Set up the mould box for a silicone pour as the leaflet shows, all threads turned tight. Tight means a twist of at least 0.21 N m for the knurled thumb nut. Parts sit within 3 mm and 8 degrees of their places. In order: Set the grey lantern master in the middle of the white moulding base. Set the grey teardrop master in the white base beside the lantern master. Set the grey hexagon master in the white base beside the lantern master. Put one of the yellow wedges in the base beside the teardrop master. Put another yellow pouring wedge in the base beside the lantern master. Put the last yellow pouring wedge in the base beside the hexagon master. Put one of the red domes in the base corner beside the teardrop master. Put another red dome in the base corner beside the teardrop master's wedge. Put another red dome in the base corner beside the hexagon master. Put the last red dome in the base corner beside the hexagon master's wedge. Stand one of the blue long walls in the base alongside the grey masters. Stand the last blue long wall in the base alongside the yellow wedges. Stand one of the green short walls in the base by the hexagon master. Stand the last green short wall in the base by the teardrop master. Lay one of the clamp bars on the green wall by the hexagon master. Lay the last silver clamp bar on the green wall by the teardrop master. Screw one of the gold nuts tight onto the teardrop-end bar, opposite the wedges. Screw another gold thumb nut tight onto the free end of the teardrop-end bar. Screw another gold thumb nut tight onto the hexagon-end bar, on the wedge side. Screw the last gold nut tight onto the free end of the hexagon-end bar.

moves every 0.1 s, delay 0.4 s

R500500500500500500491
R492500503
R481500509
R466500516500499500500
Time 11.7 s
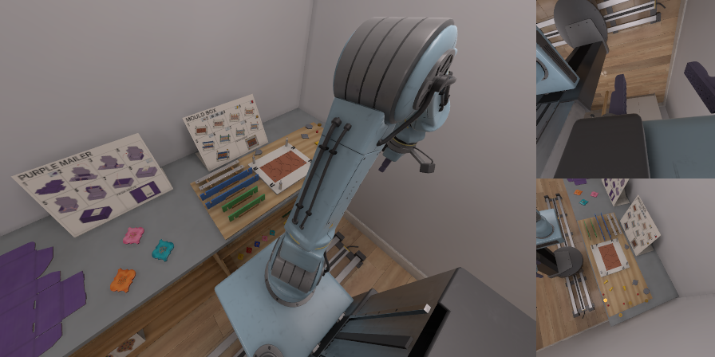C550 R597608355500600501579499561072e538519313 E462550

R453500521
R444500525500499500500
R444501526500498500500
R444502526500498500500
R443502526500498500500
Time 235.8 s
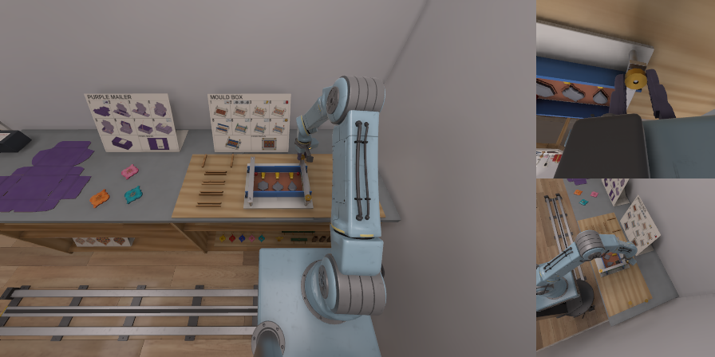C554 R541664404500600500595500532026e549555347 E500554

R505500504500557500500
R506500503499556500500
R506500502499556500500
R506500500499556500500
R506500499500557500500
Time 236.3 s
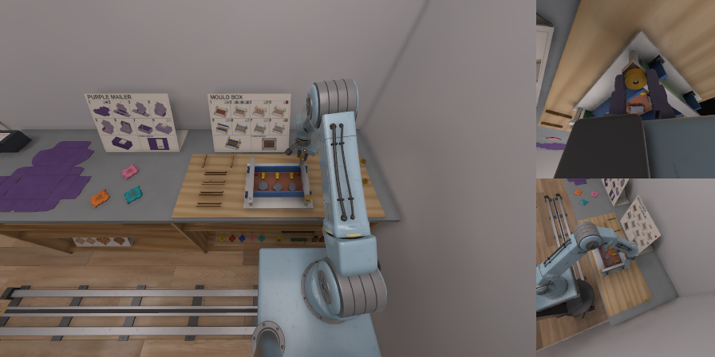C554 R541664407500600501580500440026e537557348 E500554

R506500498499556500500
R506500497499557500500
R505500496500556500500
R504500495500557500500
R503500494500556500500
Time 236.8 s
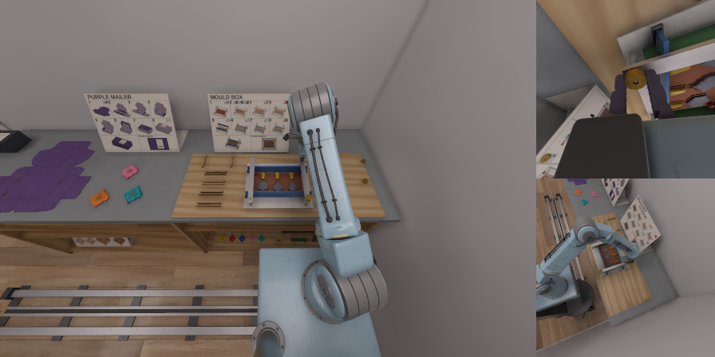C554 R544664409500600501476501403025e527560349 E500554

R501500494500555500500
R500500493500557500500
R499500494499556500500
R498500495499548500500
R498500496500536499500
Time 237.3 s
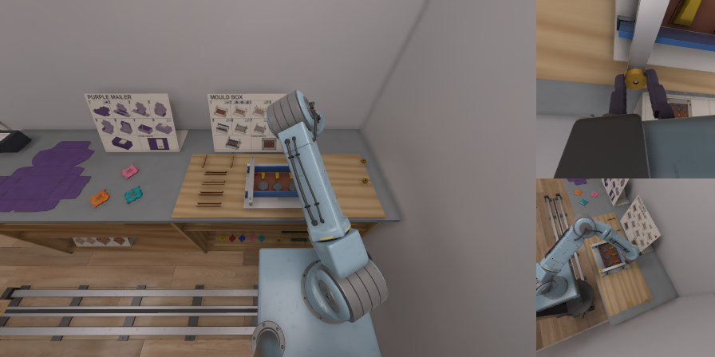C554 R547664406500600501403500475025e515566348 E500554

R499500498500523499510
R500500499500510499508
hold
R500501500500500500500
R500501499
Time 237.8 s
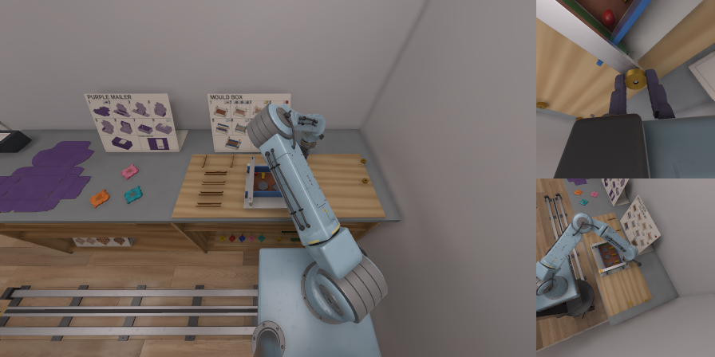C554 R546664404500600501423499563025e503574347 E500554

R501500498
R502500498
hold
hold
hold
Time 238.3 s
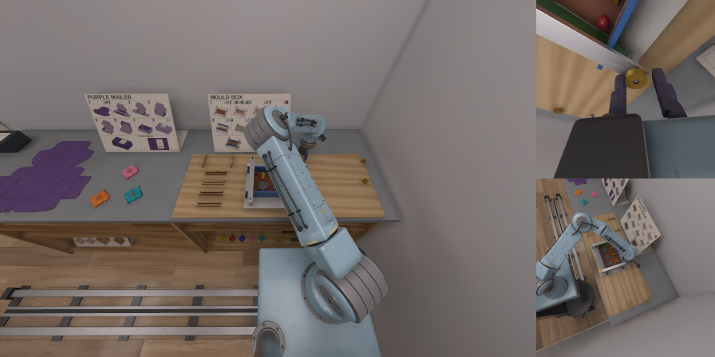C554 R546664403500600501429499570033e502575347 E500554

R502500503500476500500
R503500506500452500500
R503499508500442500500
R501499507500443500500
R500499508500443500500
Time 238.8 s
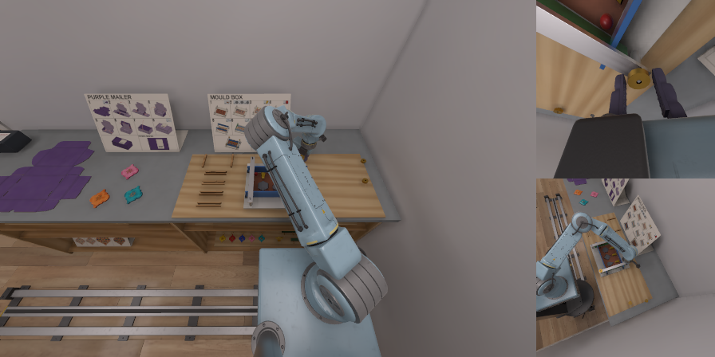C554 R547664403500600501429499570033e502574347 E500554

R498500507500444500500
R496500507500443500500
R495500506500444500500
R494499505500444500500
R493500503499444500500
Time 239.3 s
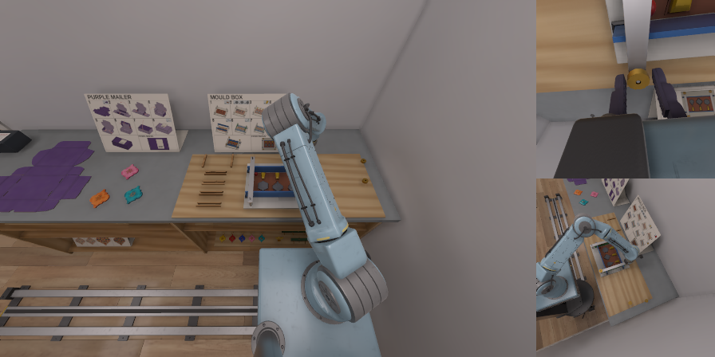C554 R548664406500600501401500488033e515566348 E500554

R493500502499444500500
R492500500500442500500
R493500498500444500500
R493499497500444500500
R494500496500444500500
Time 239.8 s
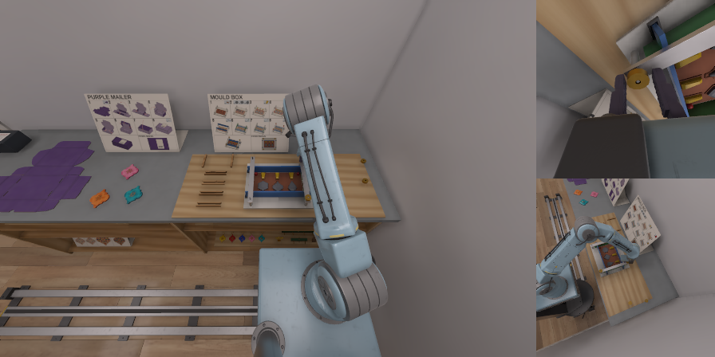C554 R545664409500600501464501407033e526561349 E500554

R495500493500442500500
R496500492499443500500
R498500493499443500500
R500500493500444500500
R502500492500443500500
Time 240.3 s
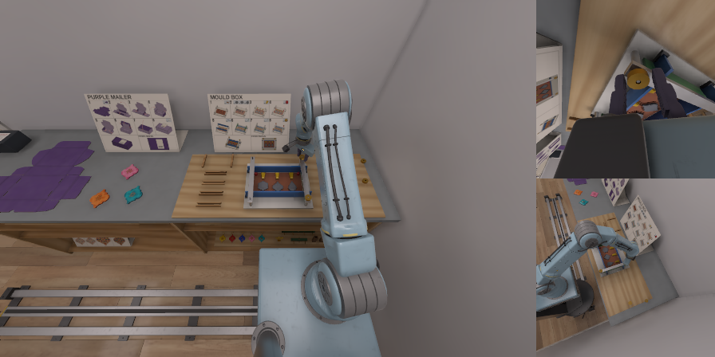C554 R541664408500600501574500433033e536557349 E500554

R503499492500443500500
R504500494500444501500
R506500495500443501500
R507501496500443500500
R507500498500444500500
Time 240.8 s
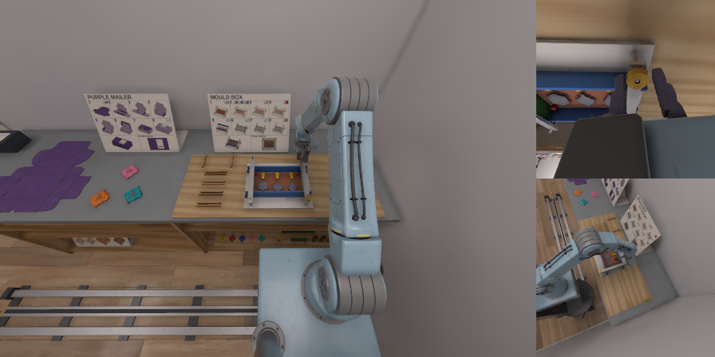C554 R540664404500600500594500535033e548555348 E500554

R508500499500443500500
R508500501500445500500
R506500502500447500500
R504500504500457500500
R502500505500468501500
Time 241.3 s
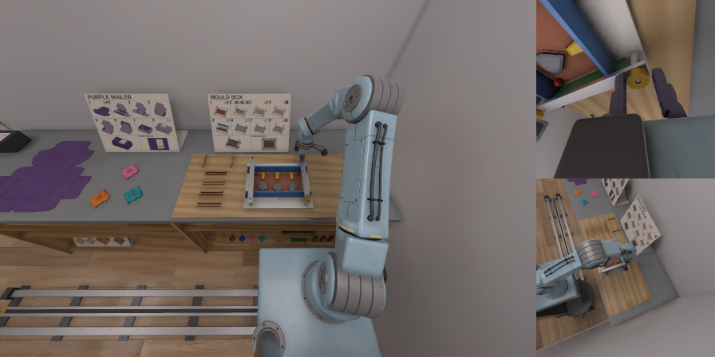C554 R543664402500600500513500599033e561555347 E500554

R501500503500484501500
R500500501500495500486
hold
hold
hold
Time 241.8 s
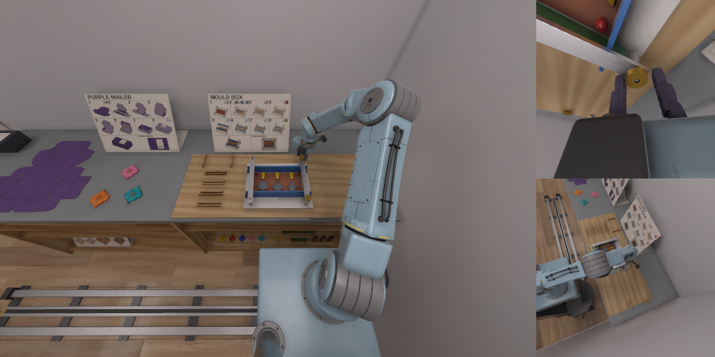C554 R546664403500600500432500573033e571559347 E500554

hold
hold
R498501498500522500490
R496501497500544500500
R495501497500553500500
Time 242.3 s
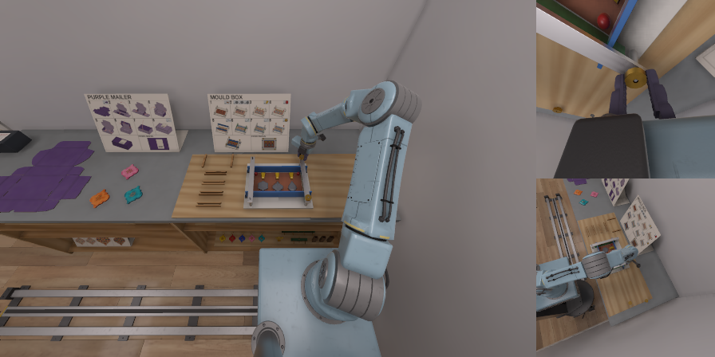C554 R546664403500600500429500570026e572559347 E500554

R494501498500554500500
R494501500500554500500
R494501501500554500500
R494501502500555500500
R495501504500554500500
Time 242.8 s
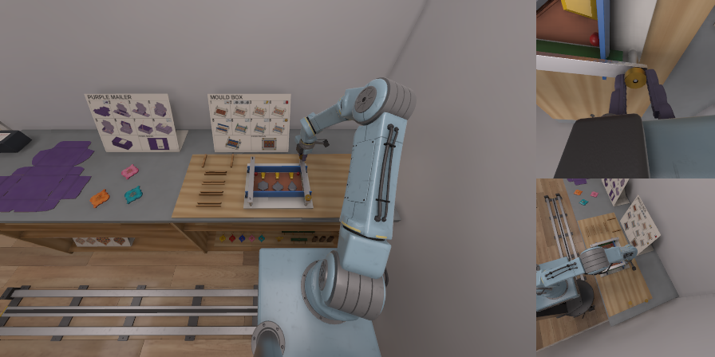C554 R545664402500600500475500597025e566557347 E500554

R496501505499555500500
R497501505499554500500
R498501506500555500500
R500501506500554500500
R501501507500555500500
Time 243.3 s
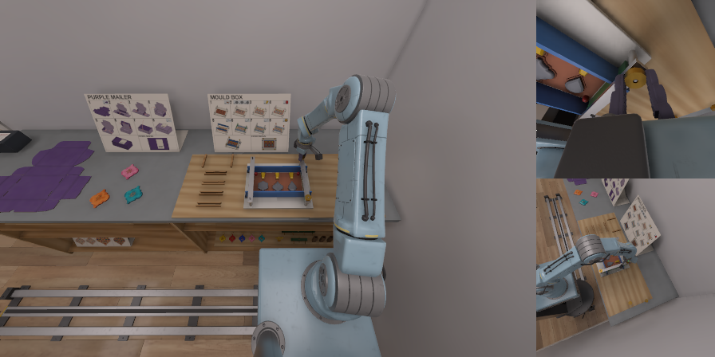C554 R542664403500600501570500571025e554554347 E500554

R502501506500555500500
R503501506500555500500
R505501505500553500500
R506501504500555500500
R506501503500555500500
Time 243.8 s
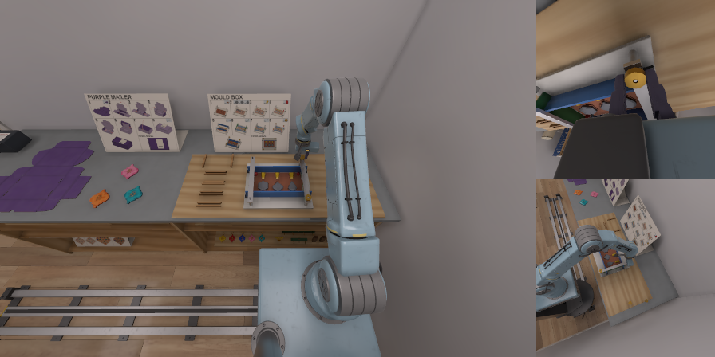C554 R541664406500600500597500476025e542556348 E500554

R507501502500555500500
R507501500500555500500
R507501499500554500500
R507501497499555500500
R506501496499554500500
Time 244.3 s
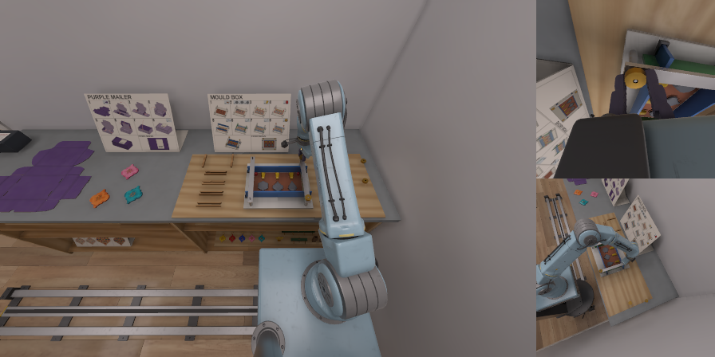C554 R542664408500600501538501408025e531559349 E500554

R505501495499554500500
R504501494499554500500
R503501494499555500500
R502501493500554500500
R500501493500553499500e480512498
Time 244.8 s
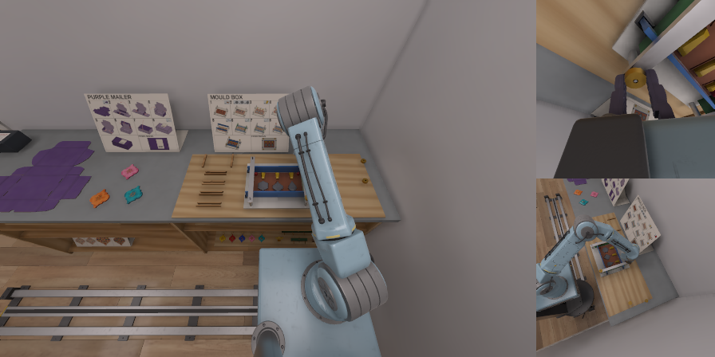C554 R546664408500600501431500427025e521563349 E500554

R499501494499545500500e483511498
R499501496499532500500e487510499
R499501497500517500500
R500501499
hold
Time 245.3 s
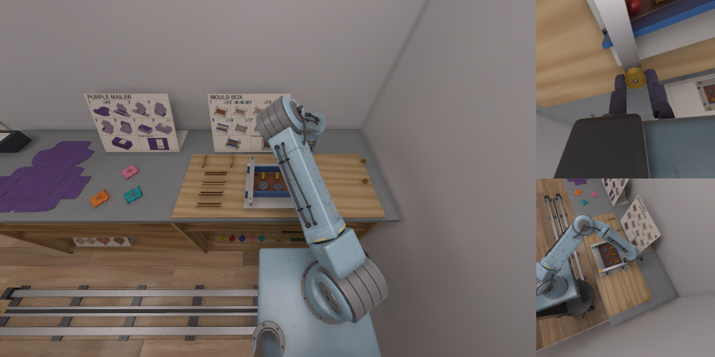C554 R547664405500600501402500521025e509569348 E500554

R500501499499501500500
hold
hold
R500501499500501500510
R500501499500501500509
hold
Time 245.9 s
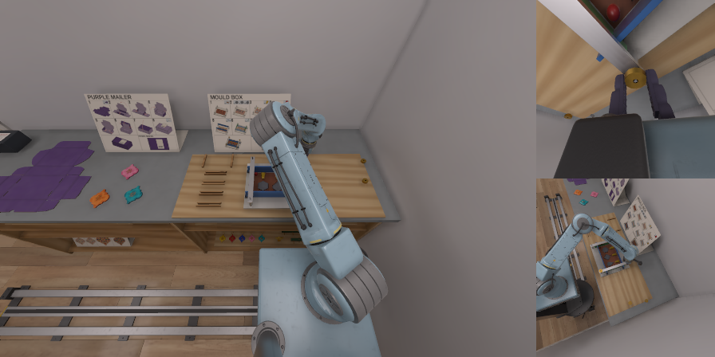C554 R546664404500600501413499549025e506572347 E500554

hold
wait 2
R501494500
R503487499500498500500
R513482496500490500500
R526481493499480500504
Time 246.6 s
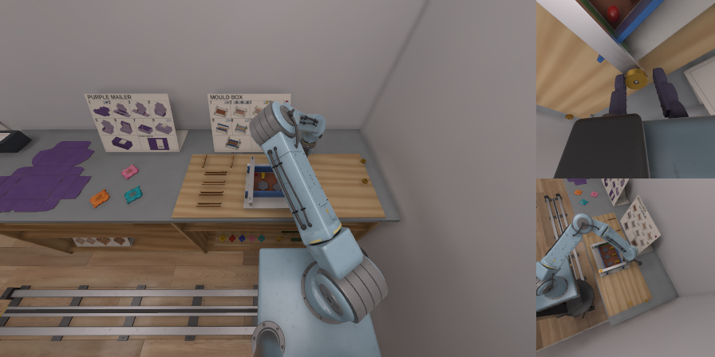C554 R546664404500600501413499550034e506572347 E500554

R542485489499467500500
R553490486500457500500
R556495486500452500500
R553498487500451500500
R551499487500450501500
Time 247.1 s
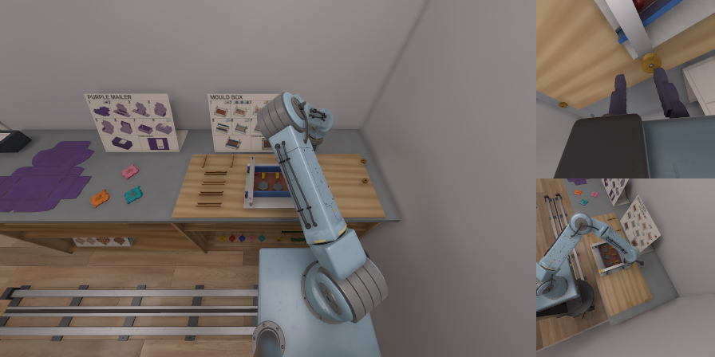C554 R554656402500600500404500530038e511565346 E500554

R549499487499450501500
R549500487500449500500
R551502487500448500500
R554507486500448500500
R552514487500449500500
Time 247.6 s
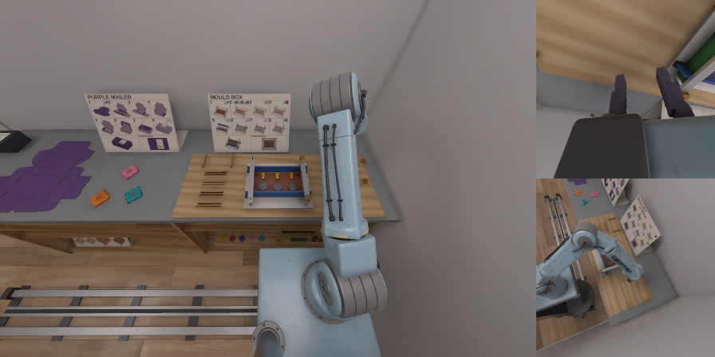C554 R584654394500600500418500442038e539554346 E500554

R546526488500452500500
R535536491501459500500
R521536495501470500500
R509527498500483500500
R501514499500493499500
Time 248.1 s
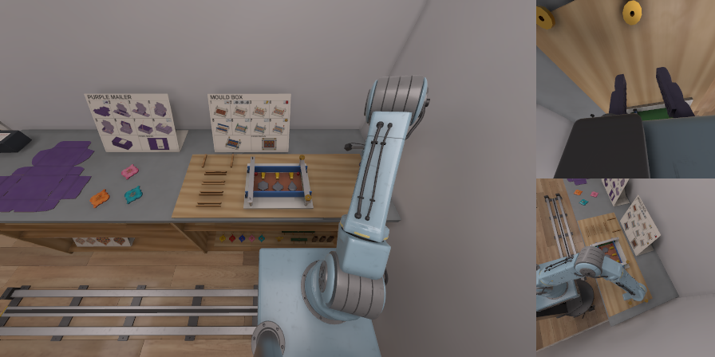C554 R612659387500600500502500400038e569552343 E500554

R500506500
R499501500500500500500
hold
hold
R500503500
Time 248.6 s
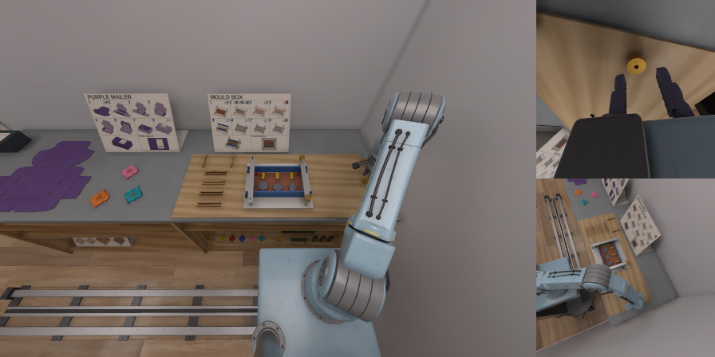C554 R620673385500600500540500408038e585561344 E500554

R500506500500501500500
R500510500
R500513500
R500513500
R501510499
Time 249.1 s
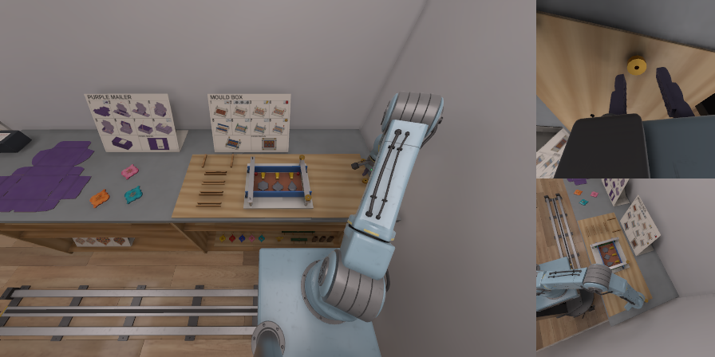C554 R620674385500600500540500408038e585562344 E500554

R501506499
hold
hold
R500499499500500500481
hold
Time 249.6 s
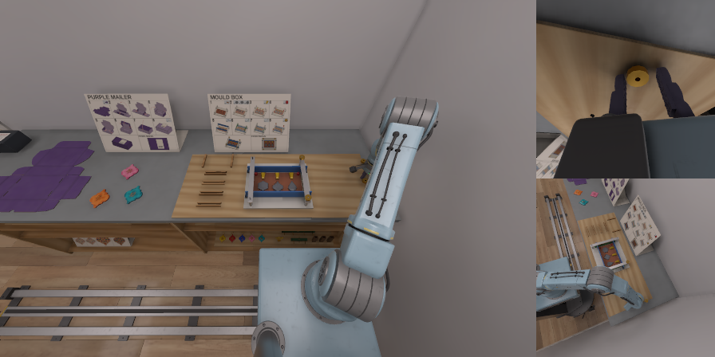C554 R620680385500600500540500408038e586565346 E500554

R500500500
hold
hold
hold
R500500500500500500490
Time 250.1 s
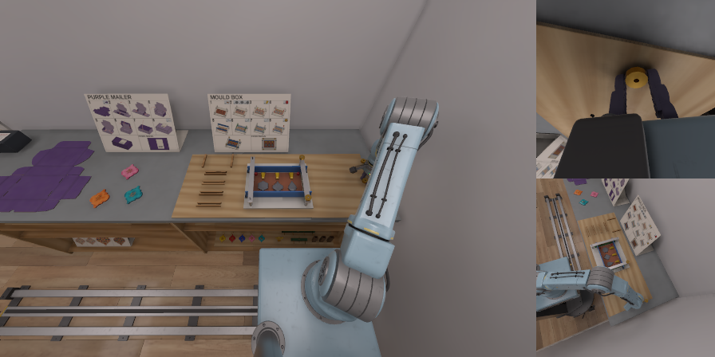C554 R620680385500600500540500408027e586566346 E500554

hold
hold
hold
hold
R500497500
R500493500500499500500
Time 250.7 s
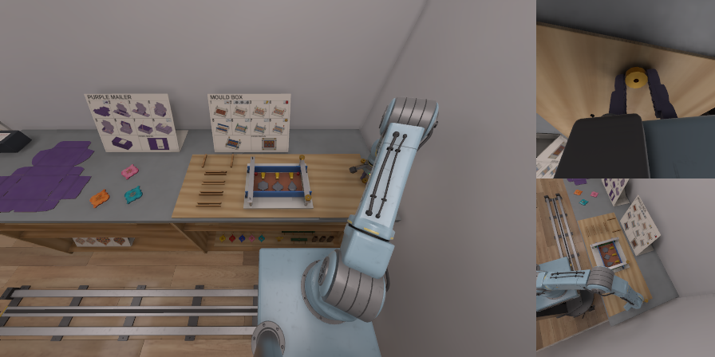C554 R620680385500600500540500408027e586566346 E500554

R499482500500494500500
R497471501500486500500
R489458502500475500500
R478450503500466501500
R464453505500461500500
R453465507499457500500
R444479509499453500500
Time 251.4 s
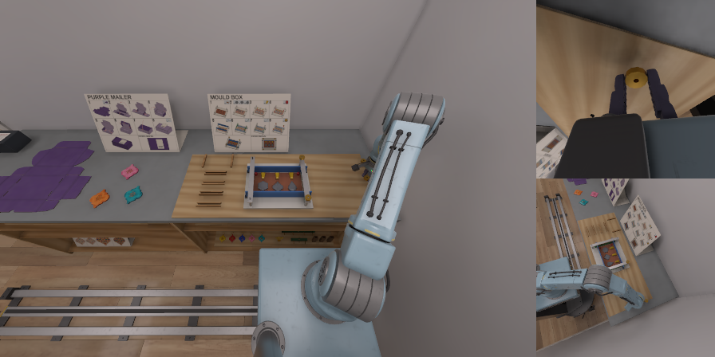C554 R619672385500600501549500413027e585560343 E500554

R441489509500451501500
R440495509500450501500
R442498509500451500500
R441500509500450500500
R444500508500450501500
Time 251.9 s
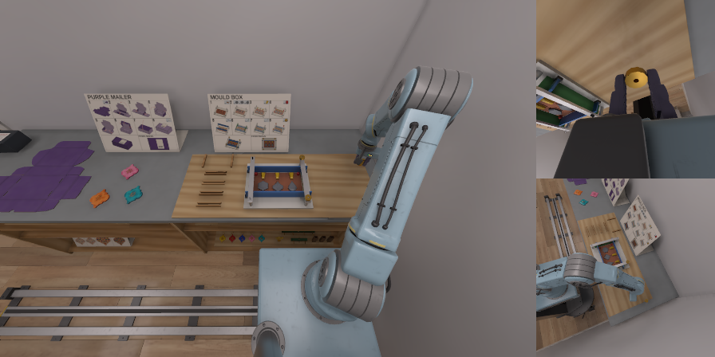C554 R598651388500600500596500471027e576544333 E500554

R444500508500449501500
R446500508501451500500
R445500508501451500500
R444500509500450501500
R443500509500450501500
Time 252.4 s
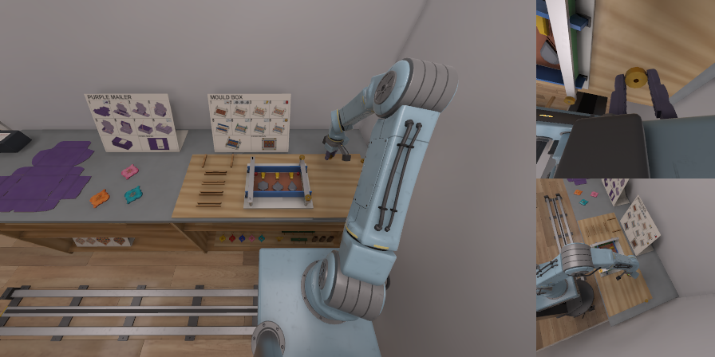C554 R566650393500600499578501562027e567542334 E500554

R443500509500451500500
R439500509500451500500
R439500510500453500500
R438501510500454501500
R437503509500456501500
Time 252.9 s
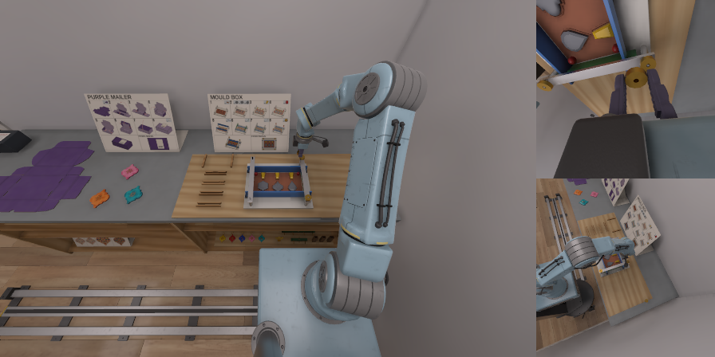C554 R535650397500600500494500600027e560546340 E500554

R442507508501462500500
R450510508501470500500
R465513506500479501500
R481516503500487501500
R493512501500494500500
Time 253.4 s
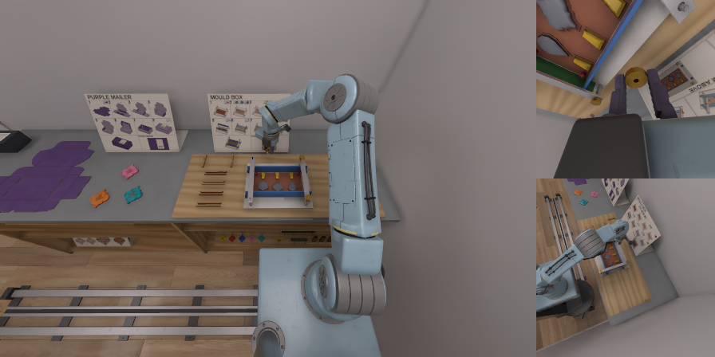C554 R501651402500600499418501558027e546557349 E500554

R498506500
R501503500
hold
hold
R500500500
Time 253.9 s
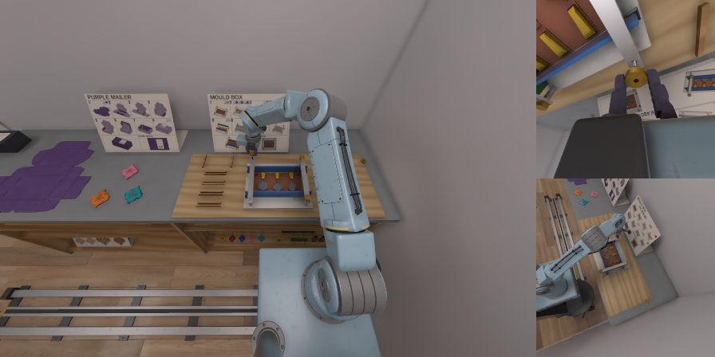C554 R485658404500600500403500526027e536567354 E500554

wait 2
R500501500
R501503499
R501504499
R501505500
R500505501
R500506500
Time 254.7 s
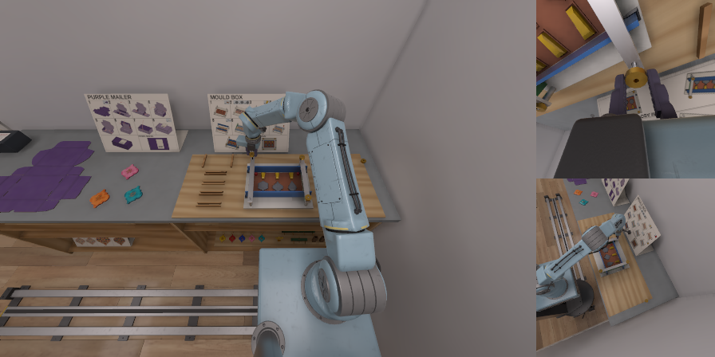C554 R485659404500600500403500526027e536567355 E500554

R500506500
R500506500
hold
R500501500
R500500500
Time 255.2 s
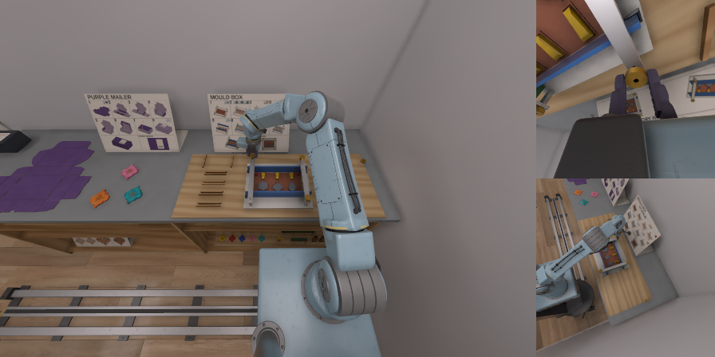C554 R485661404500600500403500526027e536569355 E500554

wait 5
R499500497500521500500e488492494
R497500495500543500500
R496500494500551500500
R495500495500551500500
R495500496500551500500
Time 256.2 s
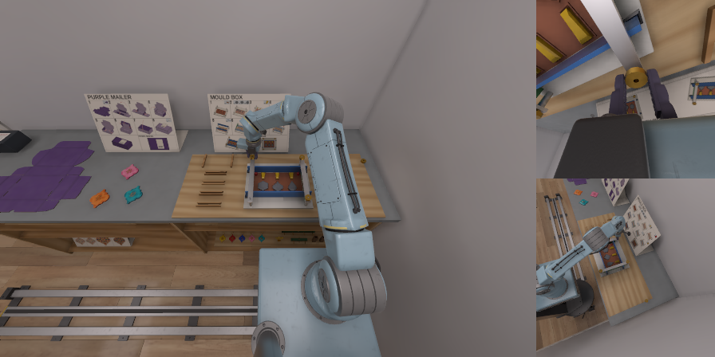C554 R485663404500600500403500526027e536569356 E500554

R494500497500552500500
R493500498500553500500
R493500500500555500500
R493500501500556499500
R493500502500557499500
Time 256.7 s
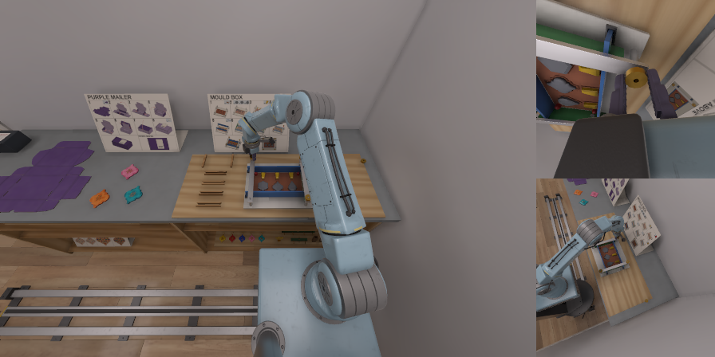C554 R484663402500600500461500592027e527565351 E500554

R494500503500555500500
R495500505500557500500
R496500506500557500500
R497500506500556500500
R498500506500556500500
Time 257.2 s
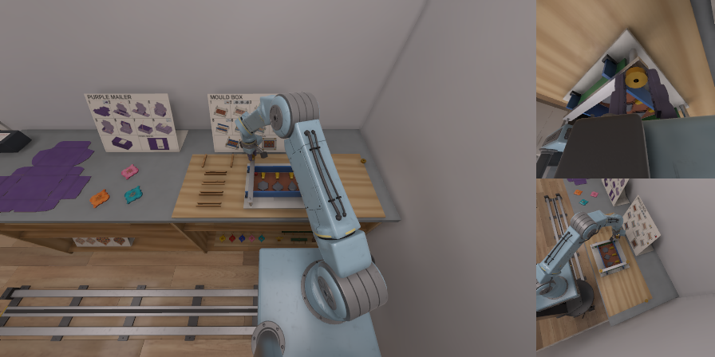C554 R480663402500600500560500580027e517563347 E500554

R500500506500555500500
R501500506500556500500
R503500506500557500500
R504500505500557500500
R505500504500557500500
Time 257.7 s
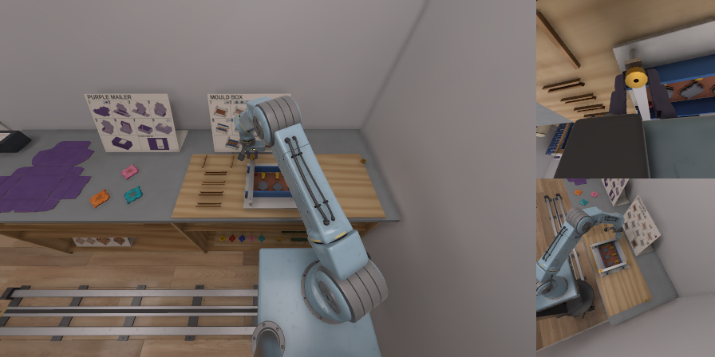C554 R479663405499600500599501485027e507565344 E500554

R505500502500556500500
R506501501499557500500
R506501499499557500500
R506500498500557500500
R505500497500557500500
